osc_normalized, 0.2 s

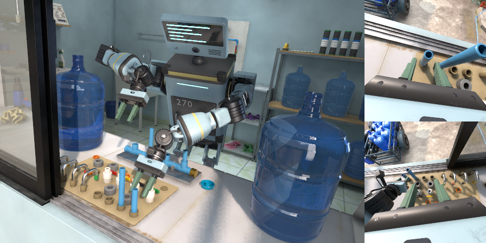R 598 -122 305, 68 -1 -74, -1 -100 0, 44. L 723 31 95, 65 -10 -75, -13 -99 1, 44. Base. Camera 1428 418 608, -90 -32 -29, -36 93 10

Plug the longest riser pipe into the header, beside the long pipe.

[0.000, 0.000, 0.000, 0.000, 0.000, 0.000, 0.20, 0.095, -0.012, -0.055, 0.000, 0.000, 0.000, 0.20, 0.000, 0.000, 0.000]
